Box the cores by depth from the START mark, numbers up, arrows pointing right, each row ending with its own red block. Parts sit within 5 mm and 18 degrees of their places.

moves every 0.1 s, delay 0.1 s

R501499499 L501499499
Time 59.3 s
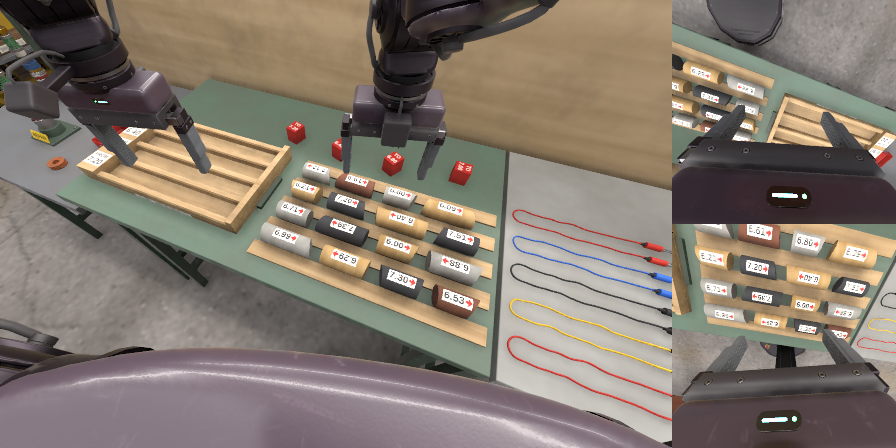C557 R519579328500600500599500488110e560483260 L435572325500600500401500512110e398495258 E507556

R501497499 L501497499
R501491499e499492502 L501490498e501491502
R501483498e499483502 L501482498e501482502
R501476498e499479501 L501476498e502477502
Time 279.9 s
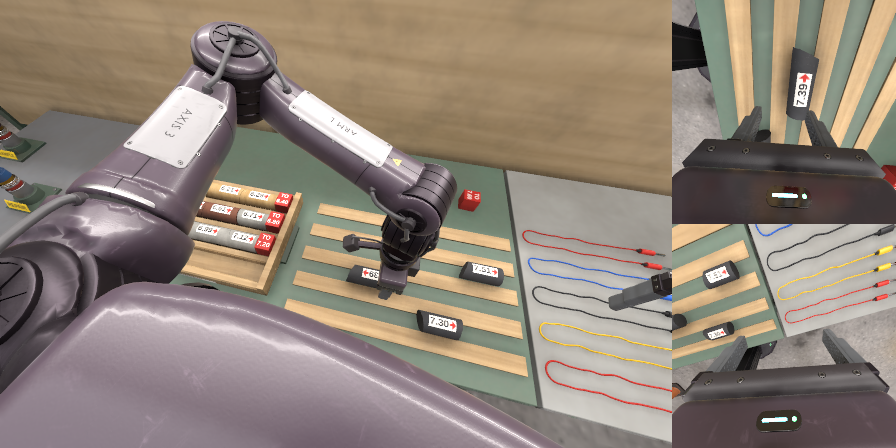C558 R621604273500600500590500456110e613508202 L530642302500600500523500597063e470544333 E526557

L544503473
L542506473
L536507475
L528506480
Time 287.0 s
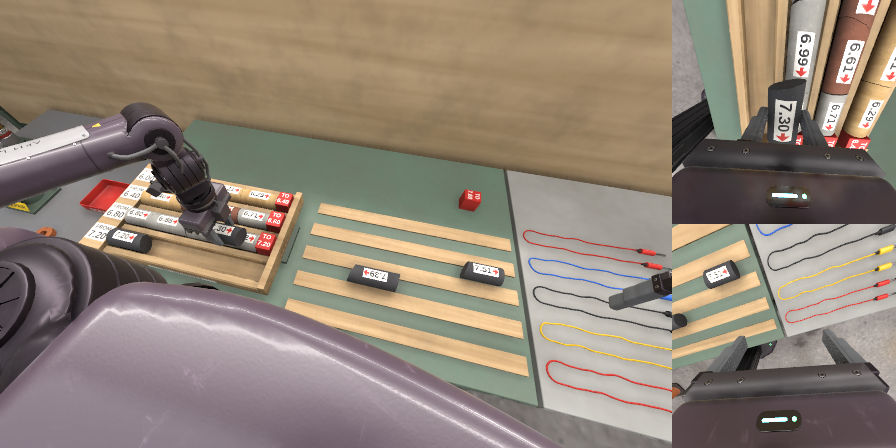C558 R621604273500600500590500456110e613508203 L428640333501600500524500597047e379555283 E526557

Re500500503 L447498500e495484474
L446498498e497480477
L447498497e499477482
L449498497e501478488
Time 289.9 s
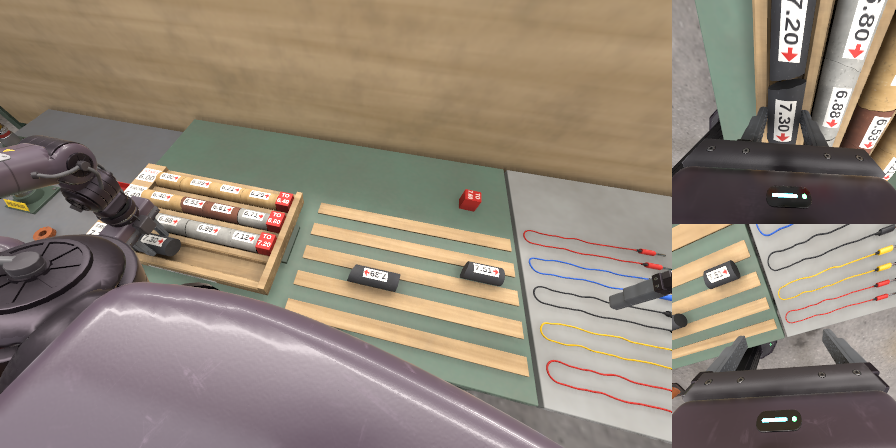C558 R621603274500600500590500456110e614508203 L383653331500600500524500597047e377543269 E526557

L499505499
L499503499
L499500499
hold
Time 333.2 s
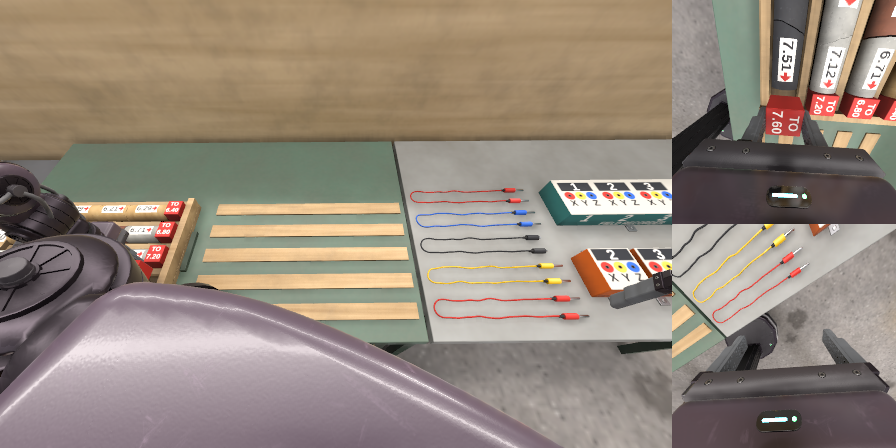C558 R621603274500600500590500456110e613508202 L386640306500600500499500600046e380539239 E526557

hold
hold
hold
L499501501
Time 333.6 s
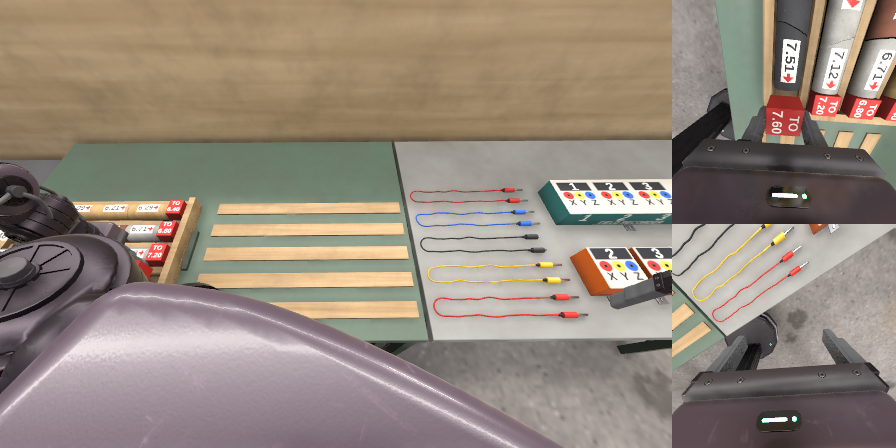C557 R621603274500600500590500456110e613508204 L386639306500600500499500600046e380539240 E526557

L498503501
L499506500
L500509500
L500514500
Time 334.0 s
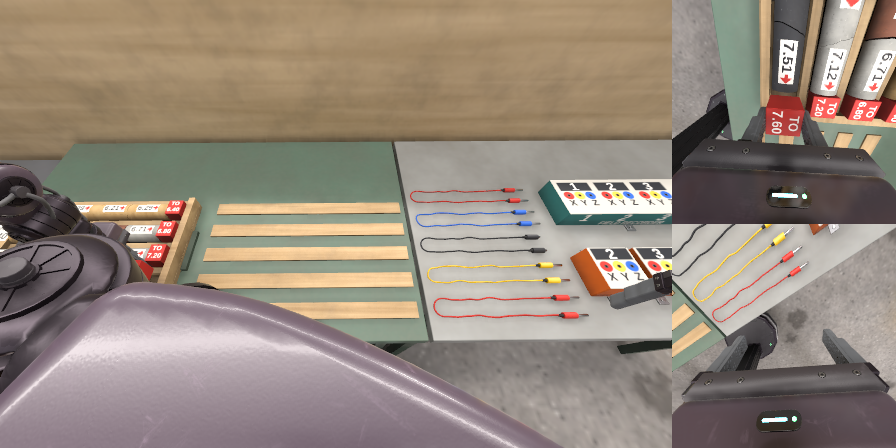C557 R621603274500600500590500456110e613508203 L385641307500600500499500600046e380539241 E526557

L500519499
L500520499
L499518499
L500514498e498506505
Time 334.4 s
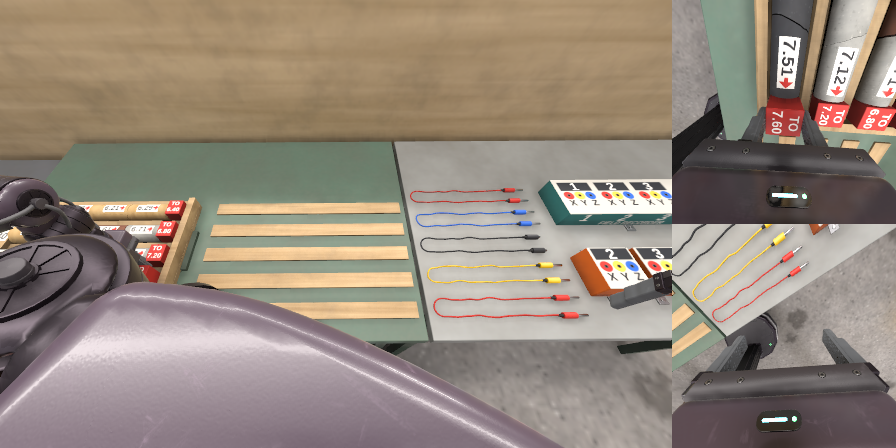C557 R621603274500600500590500456110e613508203 L385649307500600500499500600046e379541244 E526557

L500510498e499506503
L500506499
L501503499
L501501499
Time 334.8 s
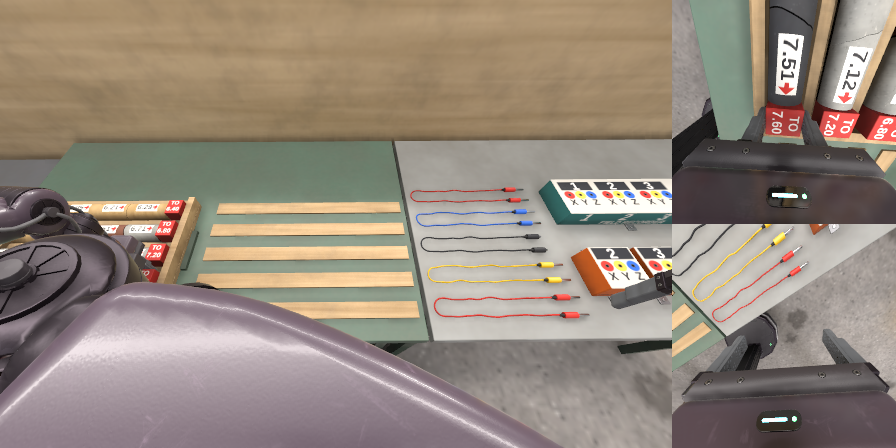C557 R621602274500600500590500456110e613507203 L385654307500600500499500600046e378542246 E526557

L500501499
hold
hold
hold
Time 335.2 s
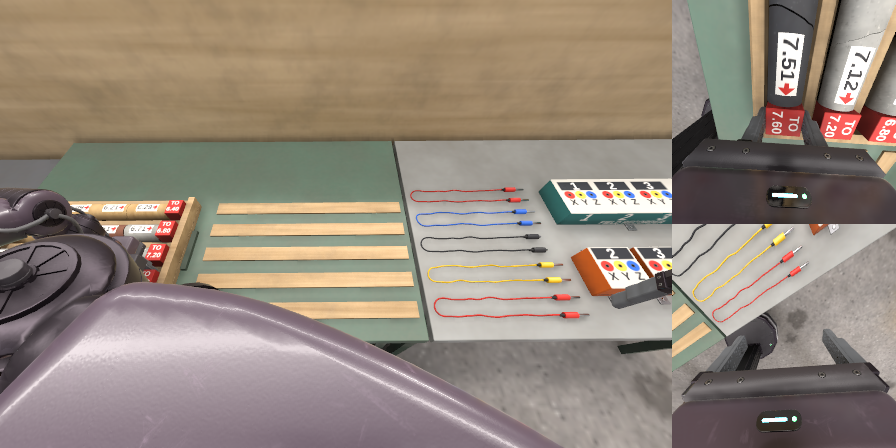C557 R621602274500600500590500456110e613507203 L385654307500600500499500600046e378542246 E526557

L500499499500500500517
hold
hold
hold
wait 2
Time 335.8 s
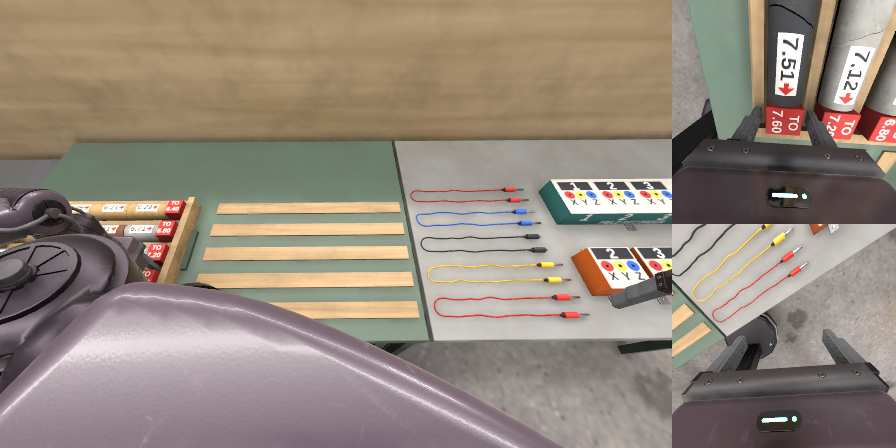C557 R621602274500600500590500456110e613507203 L385654307500600500499500600063e378542246 E526557

L500497499
L500493499
L500483499
L500470499
L500460498e505491485
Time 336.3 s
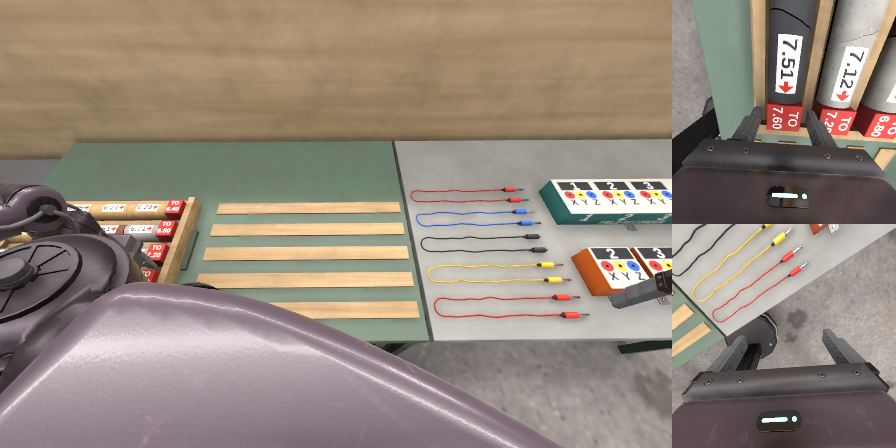C557 R621602274500600500590500456110e613507203 L385651307500600500499500600063e379541245 E526557

L501456498e506484487
L500456499e508471494
L500457499e510467497
L500466500e508478496
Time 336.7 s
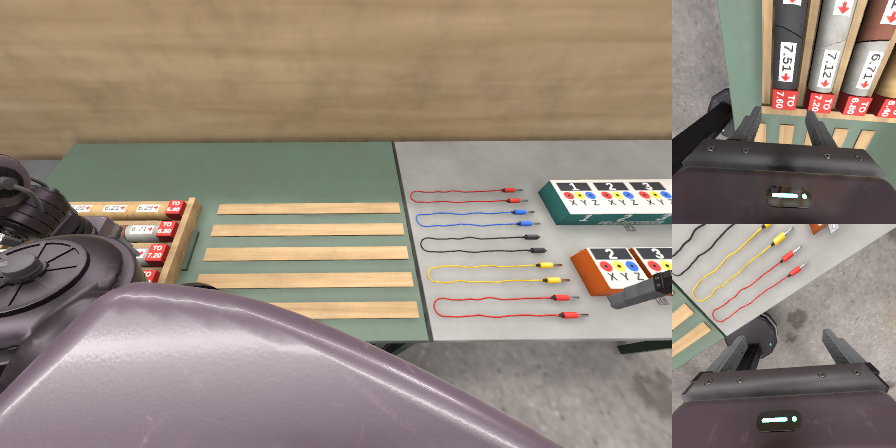C557 R621603274500600500590500456110e613508203 L385633307499600500499500600063e382533240 E526557

L500479499
L500490499
hold
hold
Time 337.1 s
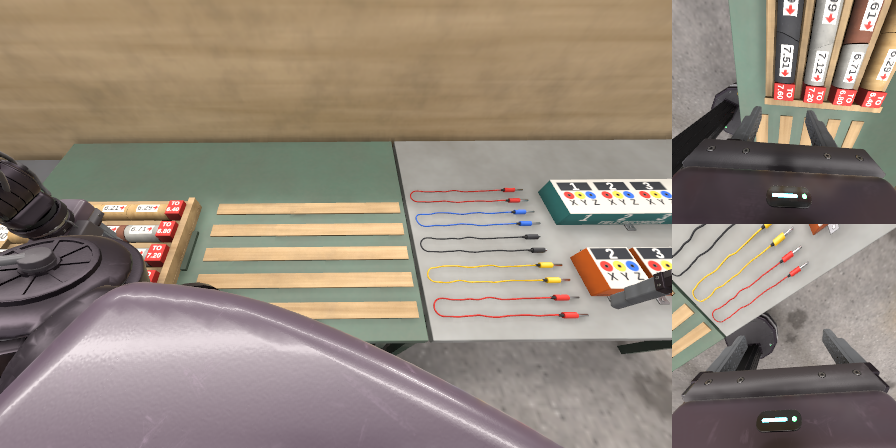C557 R621603274500600500590500456110e613508203 L385622307499600500499500600063e384527238 E526557

hold
hold
hold
hold
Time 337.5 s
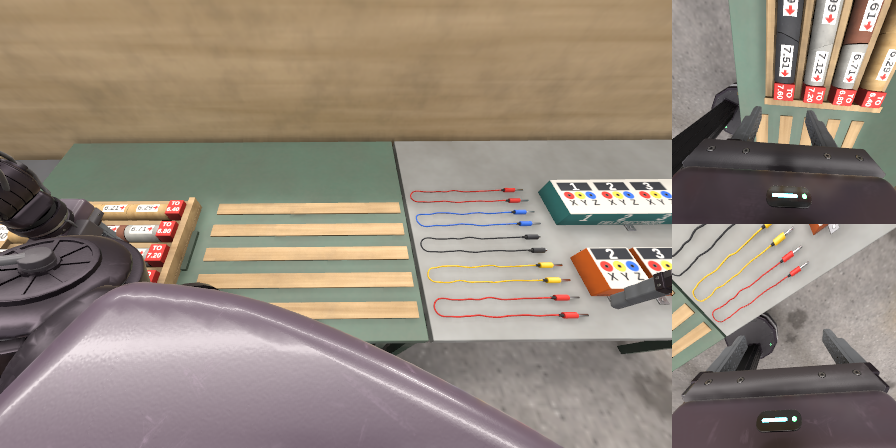C557 R621603274500600500590500456110e613508203 L385622307500600500499500600063e384527238 E526557

hold
hold
hold
hold
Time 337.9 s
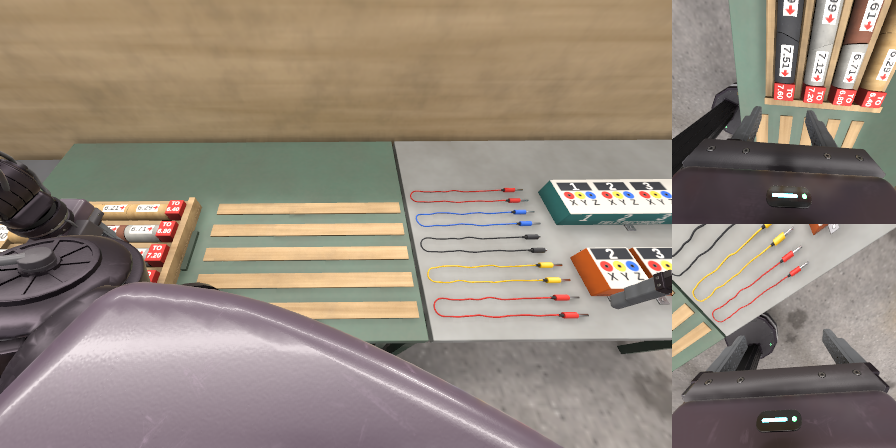C557 R621603274500600500590500456110e613508203 L385622307500600500499500600063e384527238 E526557

done
